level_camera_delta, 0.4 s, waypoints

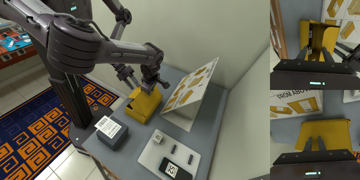R 114 533 498, 16 96 23, -55 28 -79, 20. L 27 559 561, 63 64 -44, 53 -77 -36, 54. Base. Camera 682, 4 72 69, 100 -5 0

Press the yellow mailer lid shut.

R493509505499498500501 L500519499501499500501 B500500500
